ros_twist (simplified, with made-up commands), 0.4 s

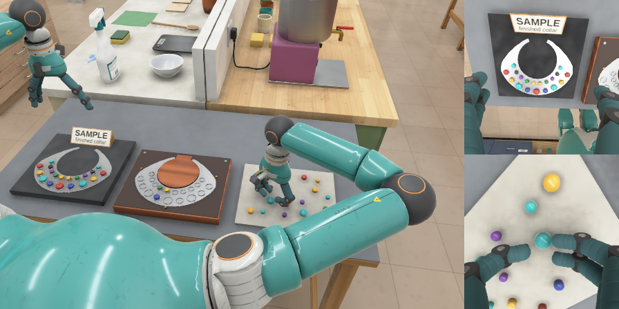R 432 -280 26, 0 0 -100, 61 79 0, 23, tips 0 -21 130, 12 19 131, -12 19 131. L 500 304 231, 0 0 -100, 0 -100 0, 126, tips 0 75 145, 12 -74 147, -12 -74 147. Base. Camera -206 -265 757, 73 11 -67, 15 -99 0

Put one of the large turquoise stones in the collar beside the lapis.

right_twist: {linear: {x: -0.002, y: 0.004, z: -0.048}, angular: {x: 0.00, y: 0.00, z: 0.00}}
right_gripper: {position: 0.023}
right_thumb: {thumb_x: 0.000, thumb_y: 0.000, thumb_z: 0.000}
right_index: {index_x: 0.000, index_y: 0.000, index_z: 0.000}
right_middle: {middle_x: 0.000, middle_y: 0.000, middle_z: 0.000}
left_twist: {linear: {x: 0.000, y: 0.000, z: 0.000}, angular: {x: 0.00, y: 0.00, z: 0.00}}
left_gripper: {position: 0.126}
left_thumb: {thumb_x: 0.000, thumb_y: 0.000, thumb_z: 0.000}
left_index: {index_x: 0.000, index_y: 0.000, index_z: 0.000}
left_middle: {middle_x: 0.000, middle_y: 0.000, middle_z: 0.000}
cmd_vel: {linear: {x: 0.000, y: 0.000}, angular: {z: 0.000}}
